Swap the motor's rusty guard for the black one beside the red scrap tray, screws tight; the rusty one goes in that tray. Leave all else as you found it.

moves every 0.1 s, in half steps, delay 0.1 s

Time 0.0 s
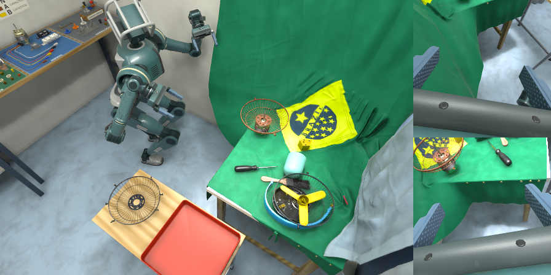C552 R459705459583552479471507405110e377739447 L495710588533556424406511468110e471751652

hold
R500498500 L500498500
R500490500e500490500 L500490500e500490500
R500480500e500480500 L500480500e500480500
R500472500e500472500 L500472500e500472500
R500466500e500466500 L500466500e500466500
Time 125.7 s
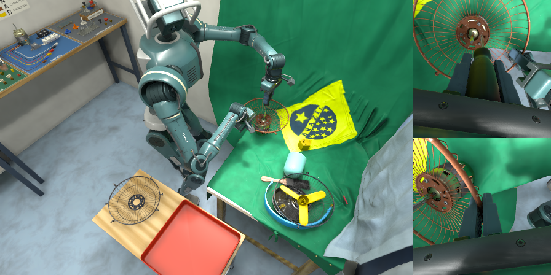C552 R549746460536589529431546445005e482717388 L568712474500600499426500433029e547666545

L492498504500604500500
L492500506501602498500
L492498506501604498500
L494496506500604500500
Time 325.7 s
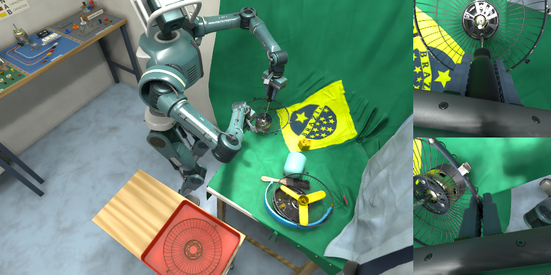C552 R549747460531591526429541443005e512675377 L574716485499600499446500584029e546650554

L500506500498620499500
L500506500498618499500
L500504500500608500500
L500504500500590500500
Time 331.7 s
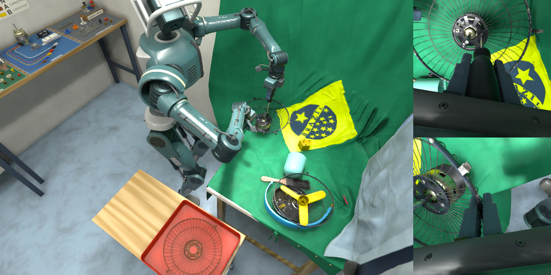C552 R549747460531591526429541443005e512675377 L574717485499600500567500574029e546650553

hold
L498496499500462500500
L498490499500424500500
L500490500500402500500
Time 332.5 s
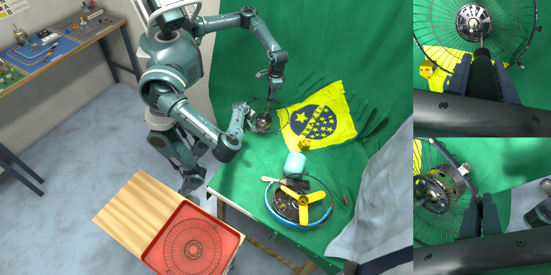C552 R549747460532591526429541442005e512675377 L574715485500600500483500599029e546648554

L500500500499382502500e501494498
L500500500502382501500
L498500499502382501500
L498500499500382500500
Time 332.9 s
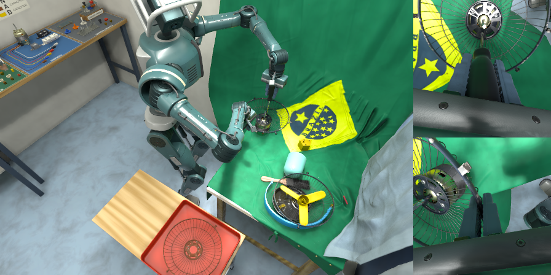C552 R549747460531591526429541442005e512675377 L574715485500600500412500548029e546647554

L499498502500380500500e499492502
L499498502500382500500
L500500500500382500500
L500500500501382503500e499492496
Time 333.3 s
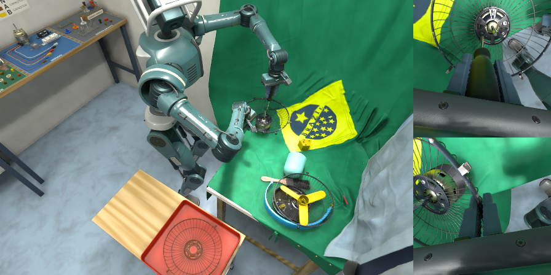C552 R549747460531591526429541442005e511675377 L574715485500600500408500462029e546646554

L500498500501382503500
L498498499500382500500
L498498499500382500500
L500500500502382501500
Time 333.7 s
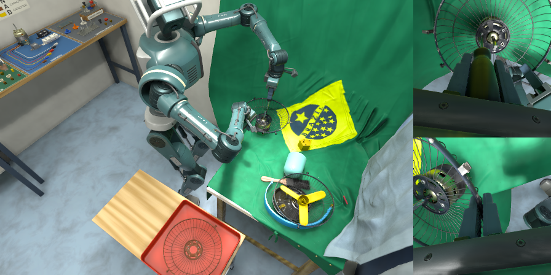C552 R549747460531591526429541442005e512675377 L574715485500600500472500404029e546645553

L501500498502380501500
L500500500500382500500e499486496
L499500502499382502500
L500500500499386502500
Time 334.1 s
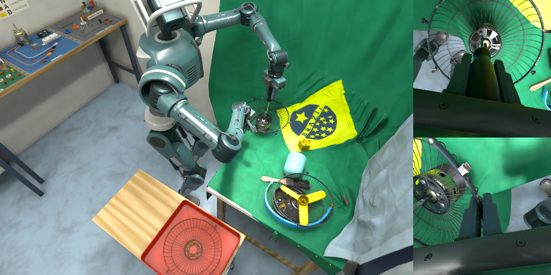C552 R549747460532591526429541442005e512675377 L574715485500600500558500418029e546643552

L500504500502406501500
L500510500500482500500
L498512499500564500500
L498508499500604500500
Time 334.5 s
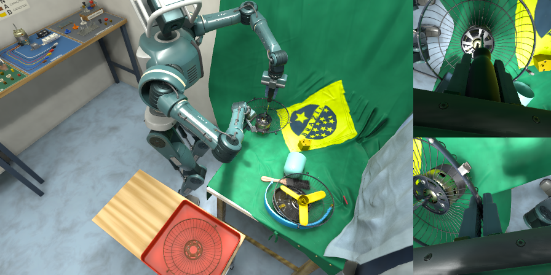C552 R549747460532591526429541442005e512675377 L574717485500600500592500461029e546643552

L498506499498616499500
L499506502498620499500
L499506502498620499500e501508503
L499506502500620500500
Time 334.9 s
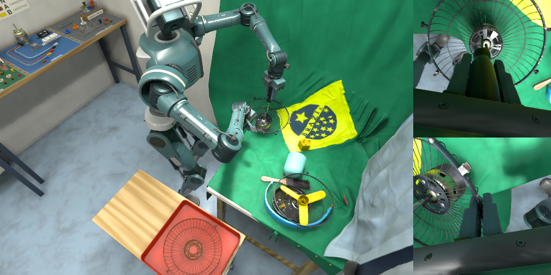C552 R549747460531591526429541443005e511675377 L574717485501600500533500406029e546645553

L500506500500620500500
L499506502500620500500
L499506502500618500500
L499506502498618499500
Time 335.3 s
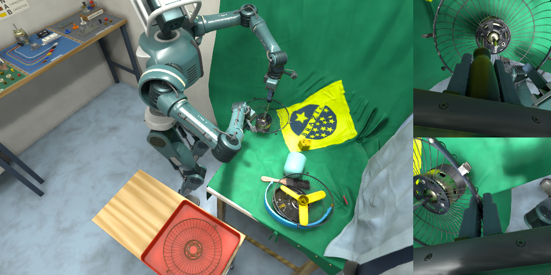C552 R549747460532591526429541443005e511675377 L574717485500600500447500415029e546646553

L499506502500620500500e499504502
L500506500500620500500
L500506500500620500500
L499506502500618500500
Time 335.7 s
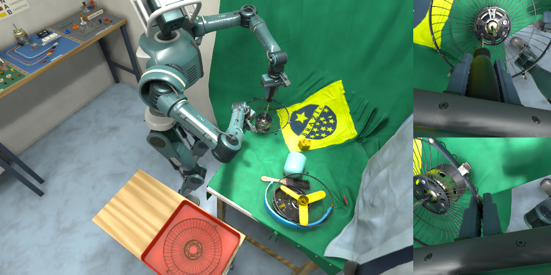C552 R549747460532591526429541443005e511675377 L574717485500600500401500489029e546647553

L499506502498618499500
L499506502500620500500e500502500
L500506500500620500500
L500506500500620500500
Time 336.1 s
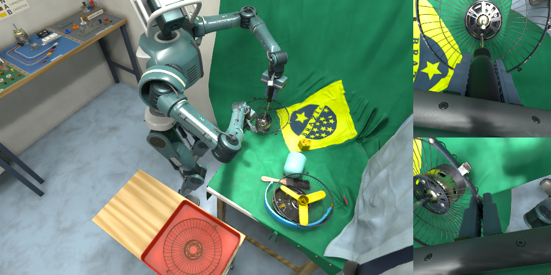C552 R549747460532591526429541443005e512675377 L574717485500600500429500570029e546648554

L500506500500620500500
L500506500498620499500
L500504500498616499500
L500504500498606499500e500498500
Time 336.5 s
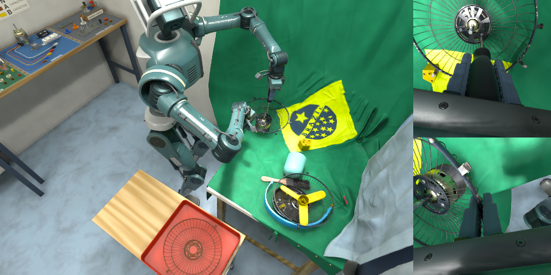C552 R549747460532591526429541443005e512675377 L574717485499600500511500599029e546650553

L498502499500590500500
L498502499500554500500
hold
hold
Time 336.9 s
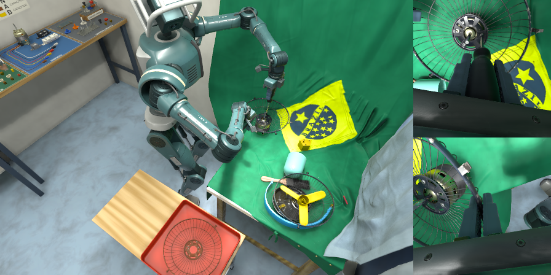C552 R549747460532591526429541443005e511675377 L574717485500600501567500574029e546649553

hold
L500496500500462500500
L500490500500424500500
L500490500500402500500
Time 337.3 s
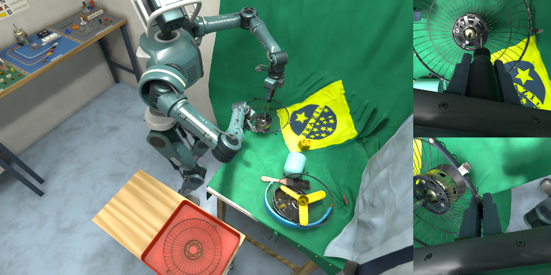C552 R549747460532591526429541443005e511675377 L574717485500600501560500580029e546649553

L499496502500388500500
L499498502499384502500
L500498500499382502500
L500500500500382500500e501492498
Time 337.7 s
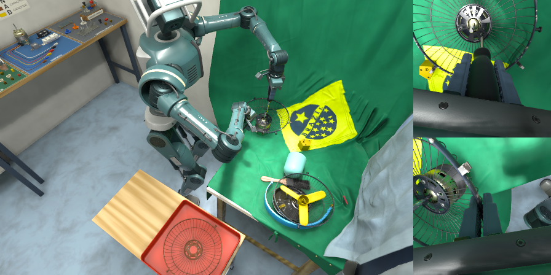C552 R549747460532591526429541442005e511675377 L574715485499600500483500599029e546648554

L500500500502382501500
L500500500500384500500
L500500500500382500500
L499498502500382500500e498486499
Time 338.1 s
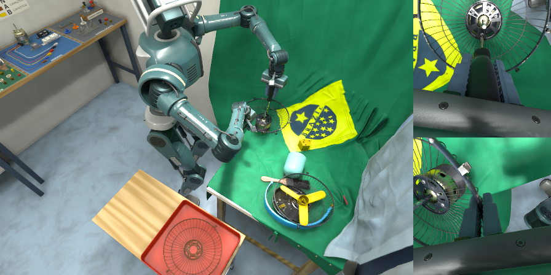C552 R549747460532591526429541442005e511675377 L574716485500600500413500548029e546647554

L497498501501382503500
L498498499501382503500
L500498500500382500500
L500500500500382500500
